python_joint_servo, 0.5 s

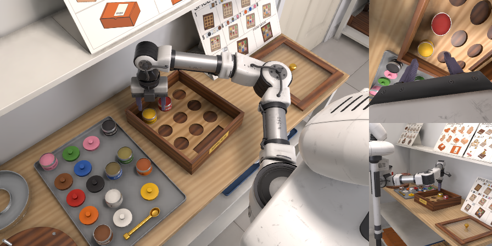R joints 59 97 -81 99 -81 97 -94, 745 -74 100, 0 1 -100, -71 -71 -1, 65. Torso joints 562. Base. Camera 206 351 967, 39 -42 -82, -73 -68 1
arm.servo_j([1.026, 1.697, -1.421, 1.732, -1.414, 1.689, -1.633])
arm.gripper.move(0.065)
torso.move(0.562)
base.move(0.000, 0.000, 0.000)

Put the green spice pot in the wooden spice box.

arm.servo_j([0.851, 1.721, -1.427, 1.853, -1.377, 1.655, -1.337])
arm.gripper.move(0.066)
